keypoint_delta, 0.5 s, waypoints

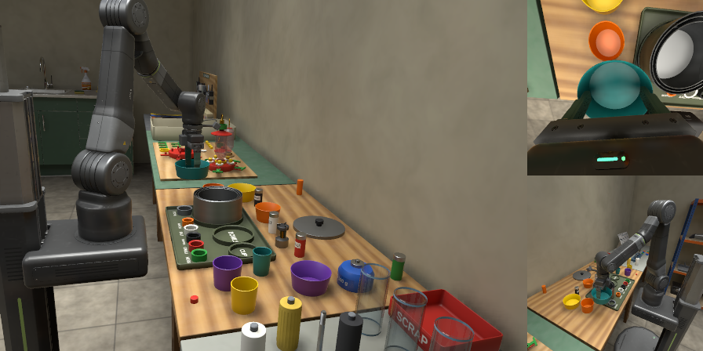R -234 382 1389, 0 100 0, 46 0 -89, 90. Base. Camera 533, 2 28 96, 100 -6 0

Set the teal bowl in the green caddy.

R566486398498501502502500494 B500500500
